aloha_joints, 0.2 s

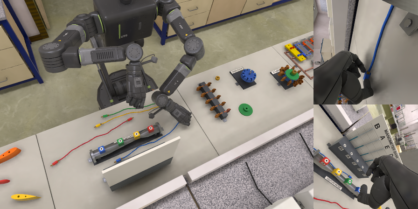R joints 123 37 -96 109 -112 96 -119, 529 -180 266, 2 -37 -93, 100 0 2, 13, tips 18 27 106, 17 67 107, 6 43 74, -10 40 66, -21 39 60. L joints 96 3 -117 72 50 -94 75, 591 104 3, -8 63 -77, -99 -17 -3, 8, tips 17 -30 105, 18 -63 107, 6 -43 73, -10 -40 66, -21 -39 59. Torso joints 186. Base. Camera 1003 -374 1120, -43 29 -86, 46 89 7
[1.669, 0.051, -2.039, 1.257, 0.867, -1.632, 1.315, 0.09, 0.017, -0.030, 0.105, 0.018, -0.063, 0.107, 0.006, -0.043, 0.073, -0.010, -0.040, 0.066, -0.021, -0.039, 0.059, 2.152, 0.641, -1.671, 1.908, -1.955, 1.682, -2.071, 0.13, 0.018, 0.027, 0.106, 0.017, 0.067, 0.107, 0.006, 0.043, 0.074, -0.010, 0.040, 0.066, -0.021, 0.039, 0.060, 0.186, 0.000, 0.000, 0.000]

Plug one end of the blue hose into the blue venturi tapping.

[1.668, 0.050, -2.039, 1.247, 0.865, -1.626, 1.309, 0.09, 0.017, -0.029, 0.106, 0.018, -0.062, 0.107, 0.006, -0.043, 0.073, -0.010, -0.040, 0.065, -0.021, -0.040, 0.059, 2.152, 0.641, -1.671, 1.908, -1.955, 1.682, -2.071, 0.13, 0.018, 0.027, 0.106, 0.017, 0.067, 0.107, 0.006, 0.043, 0.075, -0.010, 0.040, 0.066, -0.021, 0.039, 0.060, 0.186, 0.000, 0.000, 0.000]
